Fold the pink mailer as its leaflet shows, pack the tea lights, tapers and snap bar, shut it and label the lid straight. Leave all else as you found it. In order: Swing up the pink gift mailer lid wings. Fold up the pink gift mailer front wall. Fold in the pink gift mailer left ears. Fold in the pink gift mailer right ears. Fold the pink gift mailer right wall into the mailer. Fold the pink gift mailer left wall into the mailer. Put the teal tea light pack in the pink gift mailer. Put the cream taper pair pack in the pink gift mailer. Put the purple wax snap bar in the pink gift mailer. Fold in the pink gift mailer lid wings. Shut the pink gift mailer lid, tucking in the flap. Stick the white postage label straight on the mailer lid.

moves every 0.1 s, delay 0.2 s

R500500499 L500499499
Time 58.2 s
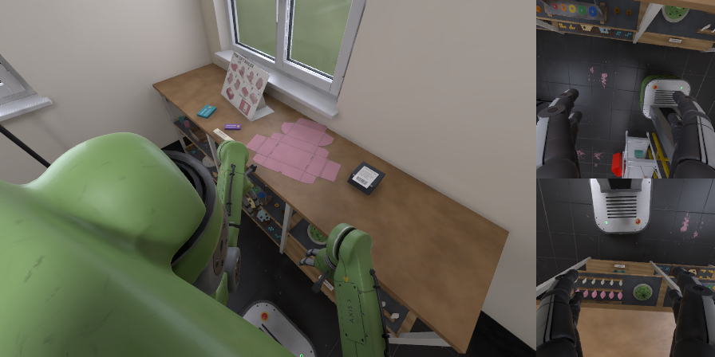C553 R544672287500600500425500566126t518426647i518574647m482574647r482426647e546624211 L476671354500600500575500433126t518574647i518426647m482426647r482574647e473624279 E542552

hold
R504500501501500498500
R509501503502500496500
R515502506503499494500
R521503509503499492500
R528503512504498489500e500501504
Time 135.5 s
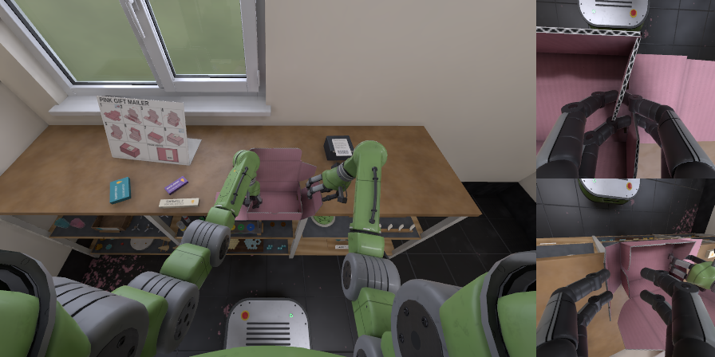C555 R550662349462592509408462497041t518471646i518529647m482529647r482472646e557623270 L482699357499600490400498499000t517497642i518484645m482502639r482517643e464626290 E500554

R535531512500500503500
R522530505
hold
R500503500501501499500
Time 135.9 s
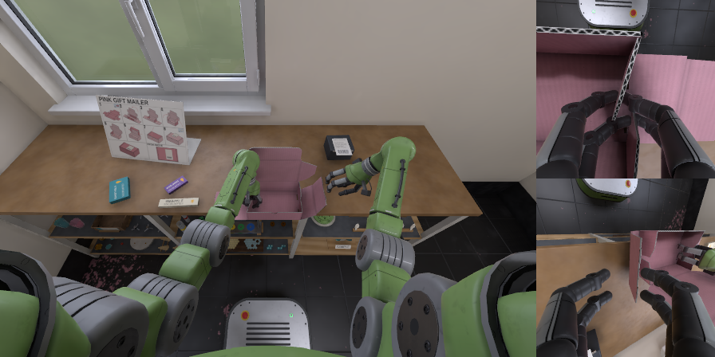C555 R567668356453588507412453496041t518471646i518529647m482529647r482471646e567621281 L481698357498599490400498499000t517497642i518484645m482503639r482517643e463625290 E500554

hold
R498501500t500499500i500501500r500499500
R491507501
R480514503500499500500
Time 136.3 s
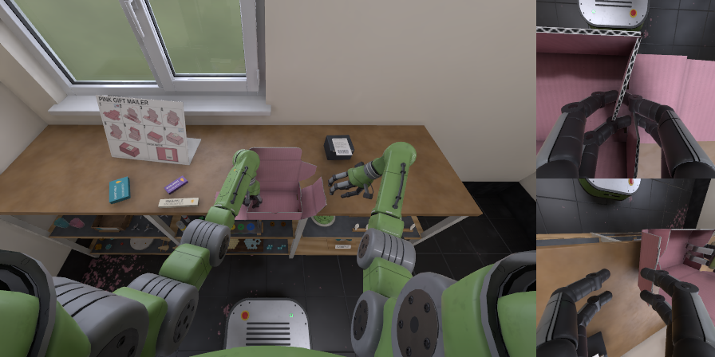C555 R570671356453588508412453497041t518471646i518529647m482529647r482471646e568622281 L481698357498600490400498499000t517497642i518484645m482503639r482517643e464625290 E500554

R472513503r500499500
R470503502500500501500
R468495501500500502500
R467492500500500503500
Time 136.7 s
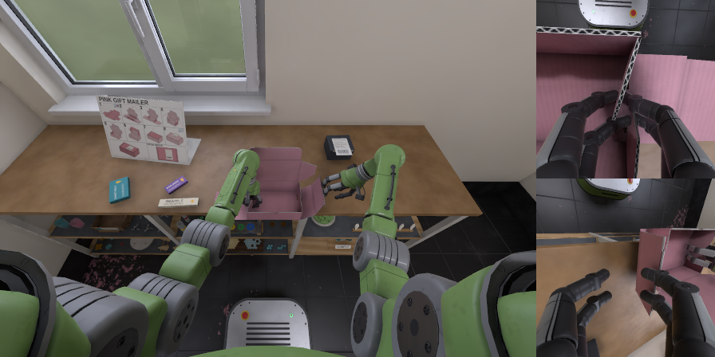C555 R563675357453588508412453496043t518470646i518529647m482529647r482471646e565624281 L481698357498599490400498499000t517497642i518484645m482503639r482517643e463625290 E500554

R466492501500500503500
R466496500500499504500i500501500
R465500501500499505500
R466506500500500506500
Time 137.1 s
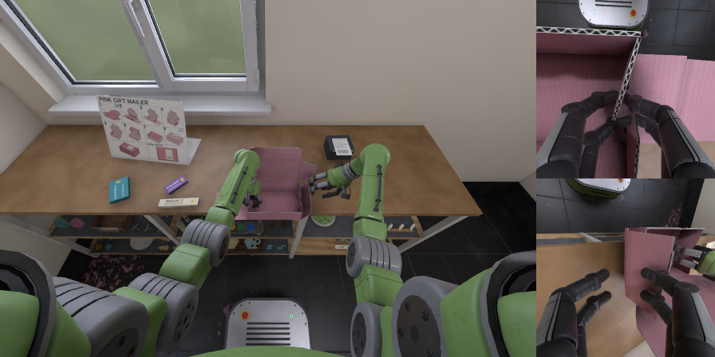C555 R550673357450587508413451496043t518470646i518529647m482529647r482470646e560625279 L481698357498599490400498499000t517497642i518484645m482503639r482517643e464625290 E500554

R471512500500500501500
R479518498500500493500
R486520498500501483500
R490522498500503475500i500501500
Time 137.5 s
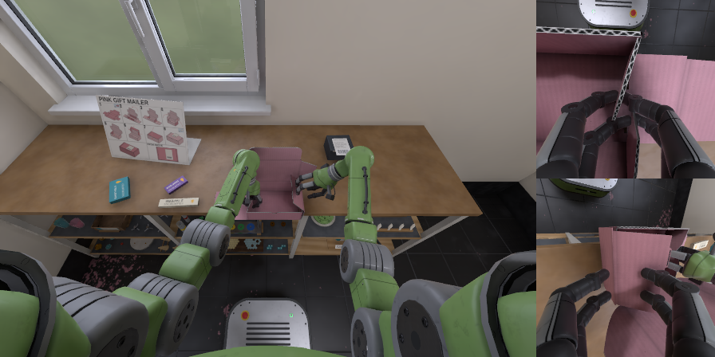C555 R536675357446584507416446496043t518470646i518530647m482529647r482470646e557627277 L481698357498599490400498499000t517497642i518484645m482503639r482517643e464625290 E500554

R493522496501503472500
R494524490500503473500
R495523484500502477500i500499500
R496522480500501482500
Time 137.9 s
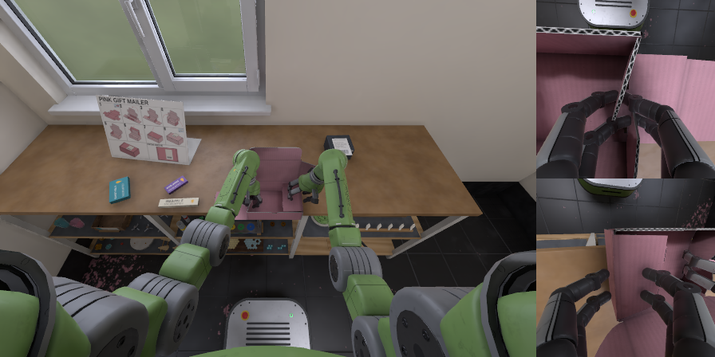C555 R533684356474596508403474498044t518470646i518531646m482529647r482470646e550629275 L482698357498599490400498499000t517497642i518484645m482503639r482517643e464625290 E500554

R498515484500501489500
Ri500497500
hold
Ri500497500
